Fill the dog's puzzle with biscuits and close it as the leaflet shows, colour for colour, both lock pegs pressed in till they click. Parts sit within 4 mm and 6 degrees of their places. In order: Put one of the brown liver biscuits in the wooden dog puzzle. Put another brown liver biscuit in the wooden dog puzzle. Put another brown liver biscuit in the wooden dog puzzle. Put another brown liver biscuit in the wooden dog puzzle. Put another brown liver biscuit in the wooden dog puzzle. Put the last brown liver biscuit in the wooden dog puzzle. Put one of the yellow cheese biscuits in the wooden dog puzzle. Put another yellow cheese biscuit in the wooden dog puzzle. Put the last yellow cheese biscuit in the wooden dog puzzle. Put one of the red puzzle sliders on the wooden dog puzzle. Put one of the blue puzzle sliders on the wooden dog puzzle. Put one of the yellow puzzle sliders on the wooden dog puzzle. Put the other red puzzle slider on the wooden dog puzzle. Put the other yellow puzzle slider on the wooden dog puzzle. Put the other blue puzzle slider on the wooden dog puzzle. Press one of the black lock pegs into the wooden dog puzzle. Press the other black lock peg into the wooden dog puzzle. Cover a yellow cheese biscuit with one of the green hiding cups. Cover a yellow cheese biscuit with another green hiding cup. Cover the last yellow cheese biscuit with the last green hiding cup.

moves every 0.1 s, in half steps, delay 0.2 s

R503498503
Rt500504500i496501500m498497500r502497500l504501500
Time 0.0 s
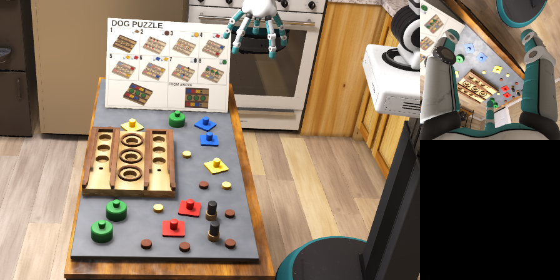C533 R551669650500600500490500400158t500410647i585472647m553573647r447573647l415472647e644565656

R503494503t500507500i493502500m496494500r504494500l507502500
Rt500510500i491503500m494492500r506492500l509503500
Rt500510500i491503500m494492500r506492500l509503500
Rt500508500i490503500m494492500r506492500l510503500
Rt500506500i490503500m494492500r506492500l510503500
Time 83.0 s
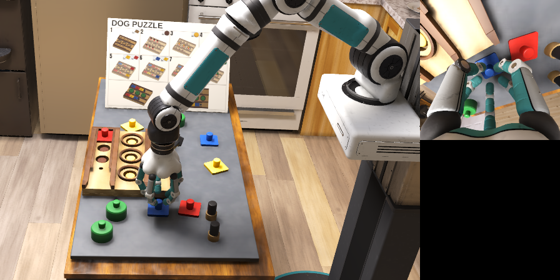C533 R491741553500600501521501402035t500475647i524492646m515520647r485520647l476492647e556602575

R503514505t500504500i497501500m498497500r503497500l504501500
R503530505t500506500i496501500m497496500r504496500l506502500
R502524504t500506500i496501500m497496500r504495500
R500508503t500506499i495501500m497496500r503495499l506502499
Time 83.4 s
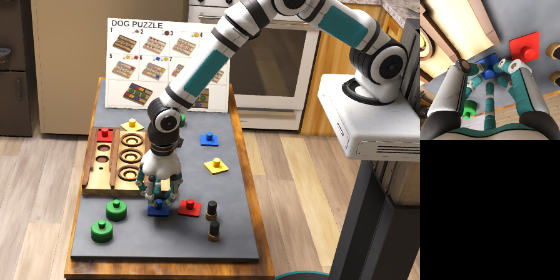C533 R491743553500600501521501402031t500477647i523493646m514519647r486519647l478493647e556603575

R502502501t500506499i495502500m497496500r503495499l506502499
Rt500505500i495502500m497496500r503495500l506502500
Rt500499500i495502500m497495500r500499500l503501500
R503496503t500503499i496501498m497496498r502497498l504501498
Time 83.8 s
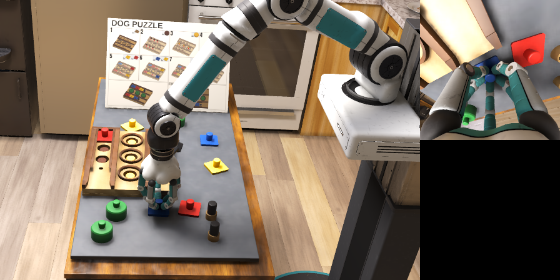C533 R491746553500600501521501402019t500483647i517494647m511515647r490514647l484495647e554605575

R503484505t500509495i488504493m492489492r508489492l512504492
R501466508t500515492i482506488m488484487r512483488l520506487
R501450517500498500500t500512494i485505491m490487491r510487491l516505490
R503446524t500511494
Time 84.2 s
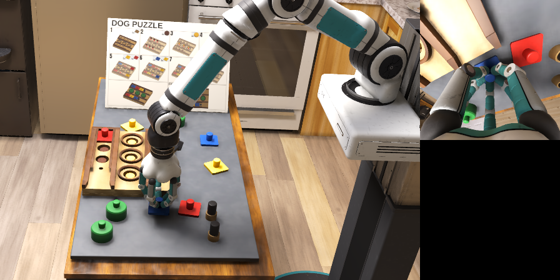C533 R491744554500600501521501402016t500484647i516495647m510513647r490513646l485495647e555604575

R503462524
R503482521498498499500m491487491
hold
R502498504500500500500
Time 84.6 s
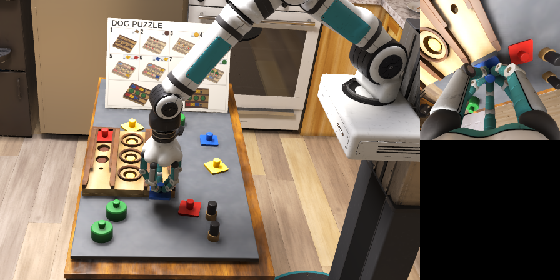C533 R492735558500600500522500402016t500485646i515495646m510513647r491513646l486495646e558598578

hold
hold
R502504501
R500512503
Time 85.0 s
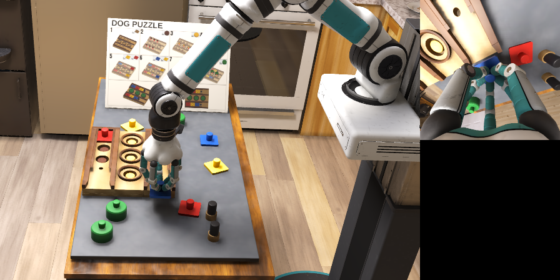C533 R491735559500600500522500402016t500485646i515495646m510513647r491513646l486495646e558597579

R499516513500498500500
R500512524
R500506540
R498502554
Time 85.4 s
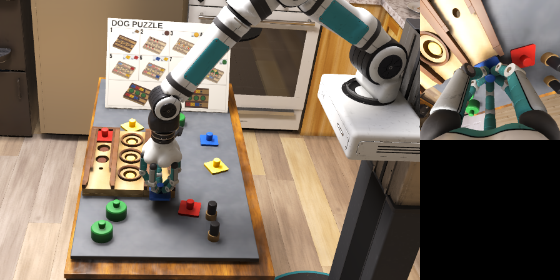C533 R491738560500600500523500403016t500485646i515495646m510513647r491513646l486495646e557599579

R496500568
R497500580
R496498590
R495498597
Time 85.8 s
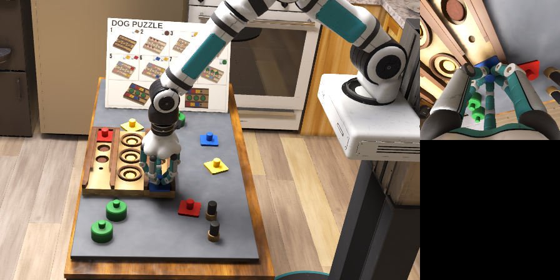C533 R490739572500600500523500403016t500485646i515495646m510513647r491513646l486495646e556599585

R495498600
R495498600m490488491r508487492
R495498600
R495498600
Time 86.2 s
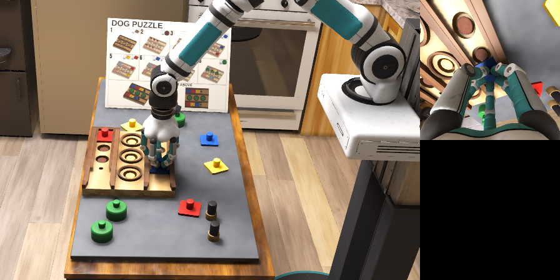C533 R489739593500600500523500403016t500485646i515495646m510513647r491513646l486495646e555598595

R495496600
R495496597
R495498584
R496498568i486504492m491487491r509487491
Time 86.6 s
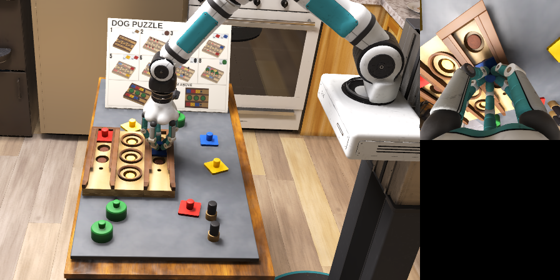C533 R487739615500600500523500403016t500485646i515495646m509514647r490513646l486495646e554599606

R499498547
R500496527
Rt500513492i484504490m489486489r510485489l518506489
R502498501t500514491i482505488m488484487r511484488l520506487
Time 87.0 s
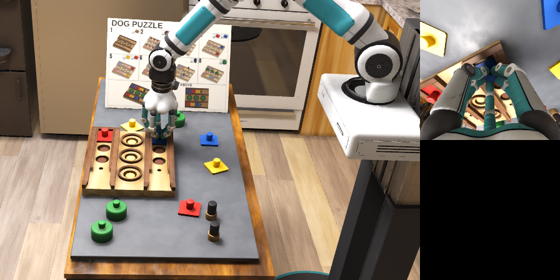C533 R486739628500600500523500403016t500485646i515495646m510513647r490513646l486495646e554601614

Rt500516491i480506487m487482486r513482487l522507486
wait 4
R501496498
hold
hold
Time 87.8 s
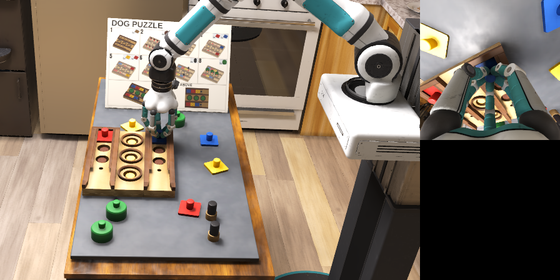C533 R486739628500600500523500403015t500485646i515495646m510513646r491513646l486495646e554601614

hold
R502496501t500508495i489503494m493491494r506490494l511504493
R502496504t500500499i499500500m500499500r500499500l501500500
Rt500499500i501500500m500501500r500501500l499500500
R502498501
Rt500499500i500500499m500500499r500500499l500500499
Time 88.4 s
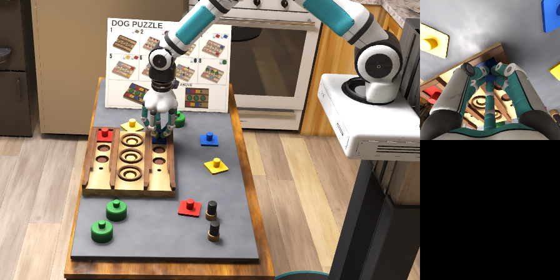C533 R486739628500600500523500403018t500483646i516494647m510514647r490513647l485495647e554601615

Ri500500499m500500499r499500499l499500499
Rt500495499i504498499m503504499r497504499l495498499
Rt500493500i508497500m505507500r495507500l491497500
Rm504505500r496505500l493498500
R503496500i504499501m502502501r498503501l496499501
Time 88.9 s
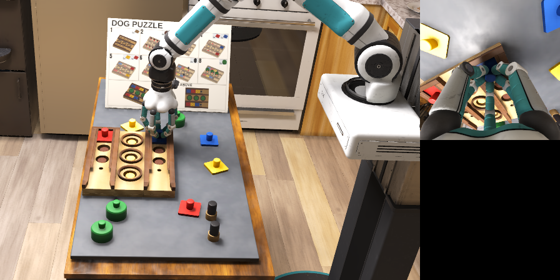C533 R485739628500600500523500403022t500481646i518494646m511516646r489515646l483495646e554601615

R503482500
R500468503i499501500
R491460513500502500500
R479462527500504500500
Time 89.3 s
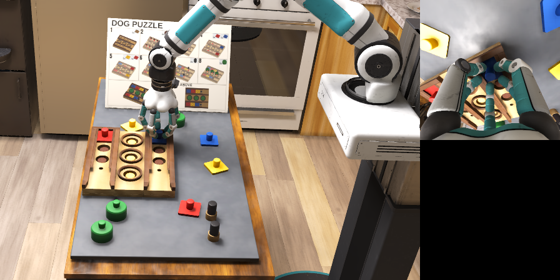C533 R485737628500600500523500403034t500475647i525492647m515520647r485520647l476492647e555600614

R459474547500506500500
R445490563500508500500
R438508571500508500500
R438520571500508500500
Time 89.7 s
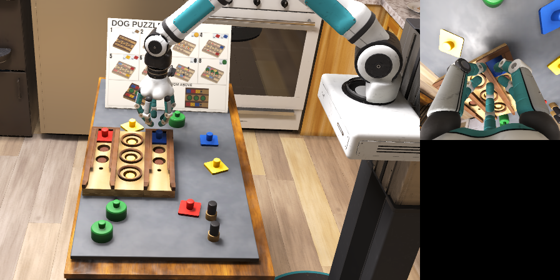C533 R480730634500600500520500402034t500475647i524492646m515520647r485520647l476492647e555600616

R446530562500508500500
R456536550500506503500
R472534532500504503500
R487528515
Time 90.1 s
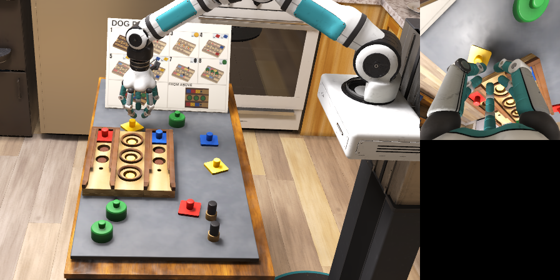C533 R467734649501600500514500401034t500475647i524492646m515520647r485520647l476492647e548616624

R496516505
hold
hold
hold
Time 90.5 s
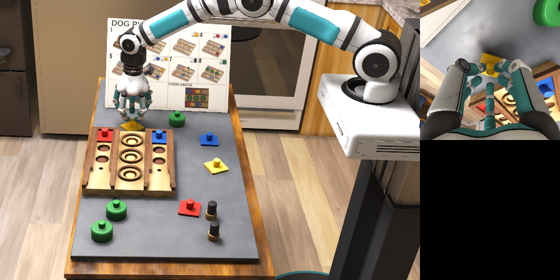C533 R462740653500600500513500401034t500475647i524492646m515520647r485520647l476492647e546625626

R506516500t500503500i497501500m497497500r502497500l504501500
R508532499t500505500i496501500m496495500r503496500l505501500
R506528500t500505500i496501500r503495500l505502500
Rt500505500i495501500m496495500r503495500l506502500
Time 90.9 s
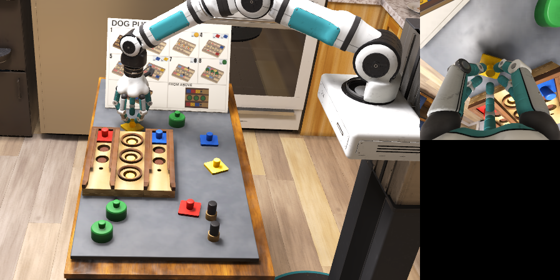C533 R463743653500600500513500401031t500477647i522493647m514519647r486519647l478493647e546626626

R503500500t500505500i495501500m496495500r503495500l506502500
R503500500t500505500i495502500m496495499r504495499l506502499
R503500500t500501500i495502500m499499499r501499499l501500499
R503498500t500502500i499501500m498497499r502498499l503501499
